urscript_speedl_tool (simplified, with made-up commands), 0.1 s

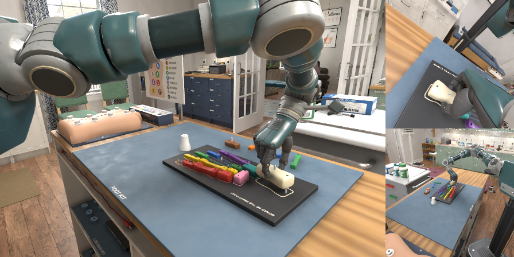R 197 292 546, 0 100 1, -85 0 -52, 22, tips 15 20 124, 15 70 125, 6 45 63, -10 42 56, -22 42 51. Base. Camera 362, -1 30 95, 100 4 0

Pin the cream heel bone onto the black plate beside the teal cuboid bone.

speedl(in_tool([0.002, 0.000, 0.012, -0.01, 0.00, -0.05]), a=5)
rq_move(237)
set_thumb([0.000, 0.000, 0.000])
set_index([0.000, 0.000, 0.000])
set_middle([0.000, 0.000, 0.000])
set_ring([0.000, 0.000, 0.000])
set_little([0.000, 0.000, 0.000])
set_base([0.000, 0.000, 0.00])
